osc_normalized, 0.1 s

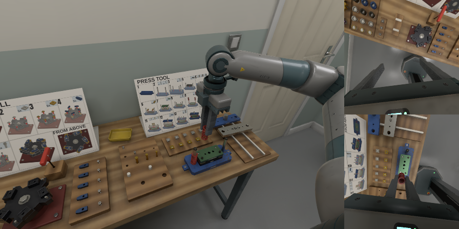R 491 -328 1014, 0 1 -100, -100 2 0, 24. L 391 402 1125, 0 0 -100, 41 -91 0, 128. Base. Camera 134 -34 1422, 73 -31 -61, -39 -92 0

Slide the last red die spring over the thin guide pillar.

[-0.014, -0.137, -0.005, 0.000, 0.000, 0.000, 1.00, 0.000, -0.003, 0.001, 0.000, 0.000, 0.000, -1.00, 0.000, 0.000, 0.000]
